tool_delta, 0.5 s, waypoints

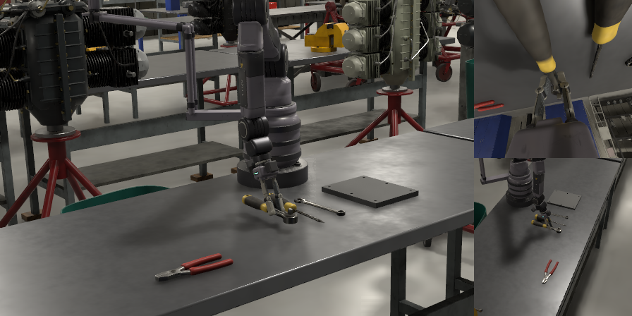R 72 589 1798, 23 91 -34, 82 1 57, 15. Camera 1502, -1 25 97, 100 3 0

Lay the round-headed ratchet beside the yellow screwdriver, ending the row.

R507503522498499496515
